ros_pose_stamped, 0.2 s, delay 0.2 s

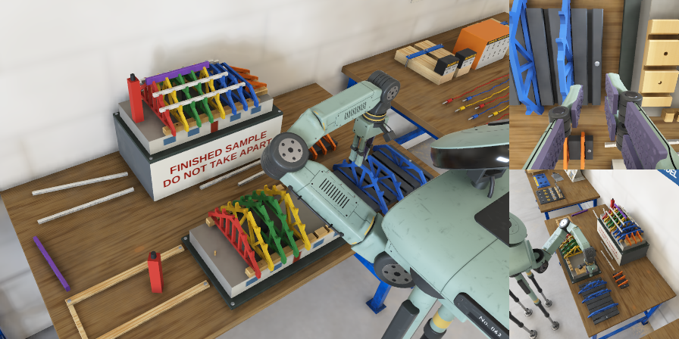R 559 -210 180, 0 1 -100, 0 100 1, 24. Base. Camera -60 701 1062, 57 -46 -68, -58 -81 7
pose: {position: {x: 0.5586, y: -0.2096, z: 0.1803}, orientation: {x: 0.002, y: 1.000, z: 0.006, w: 0.001}}
gripper: {position: 0.0237}
base: {forward: 0.0000, left: 0.0000, turn_left: 0.000}

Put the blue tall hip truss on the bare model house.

pose: {position: {x: 0.5592, y: -0.2554, z: 0.1446}, orientation: {x: 0.002, y: 1.000, z: 0.000, w: 0.002}}
base: {forward: 0.0001, left: 0.0000, turn_left: 0.000}
